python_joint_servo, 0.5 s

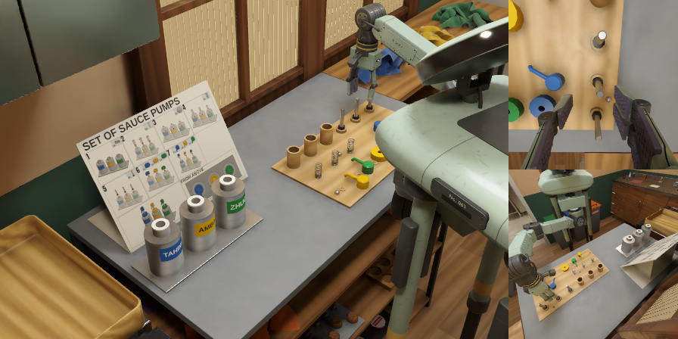R joints 62 105 -80 69 -78 104 -99, 766 -265 117, 0 2 -100, 95 31 1, 56. Torso joints 610. Base. Camera -486 831 1042, 70 -39 -60, -50 -86 -3
arm.servo_j([1.091, 1.828, -1.390, 1.204, -1.368, 1.820, -1.722])
arm.gripper.move(0.056)
torso.move(0.610)
base.move(0.000, 0.000, 0.000)

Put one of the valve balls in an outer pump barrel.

arm.servo_j([0.963, 1.770, -1.483, 0.976, -1.451, 1.751, -1.677])
